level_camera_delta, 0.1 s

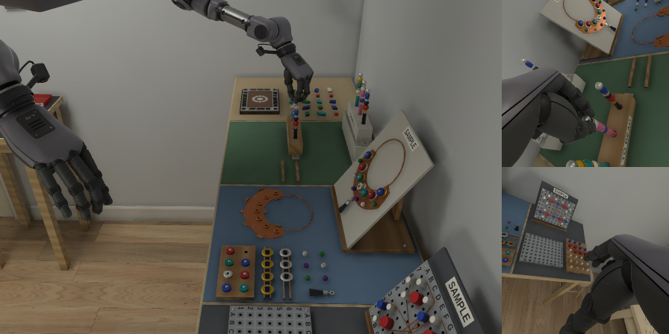R -275 403 551, 0 100 0, 87 0 -49, 96, tips 15 -12 123, 26 105 124, 5 106 125, -16 106 122, -40 102 103. L 135 619 1335, 0 100 2, -67 -1 74, 5, tips 15 -37 124, 21 -57 126, 5 -58 125, -12 -43 56, -28 -40 50. Base. Camera 777, -1 55 83, 100 1 0

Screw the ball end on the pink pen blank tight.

R500500500 L500499501499545501495t502485495i499508497m500507497r500500500l500500500
